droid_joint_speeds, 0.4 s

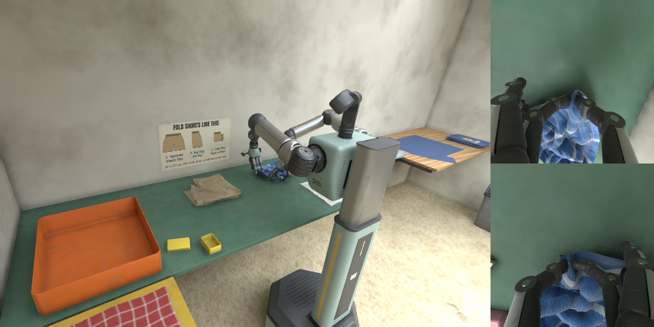R joints 103 17 -117 102 -64 6 124, 498 -62 19, 2 1 -100, 65 76 2, 2, tips 0 -14 143, 23 80 144, 0 7 142, -23 86 142. L joints 106 4 -128 63 -59 33 -33, 653 59 67, -1 -8 -100, 99 -10 0, 1, tips 0 10 144, 23 -77 146, 0 -8 145, -23 -77 145. Torso joints 666. Base. Camera -651 1030 830, 75 -52 -42, -54 -84 7

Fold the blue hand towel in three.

[0.16, 0.08, 0.05, 0.09, -0.07, 0.14, -0.17, 1.00, 0.000, 0.003, 0.001, 0.000, -0.009, 0.002, 0.000, 0.000, 0.000, 0.000, 0.004, -0.004, 0.12, 0.14, 0.12, 0.24, -0.12, -0.09, 0.24, 1.00, 0.000, 0.000, 0.000, 0.000, 0.000, 0.000, 0.000, 0.000, 0.000, 0.000, 0.000, 0.000, 0.001, 0.000, 0.000, 0.000]
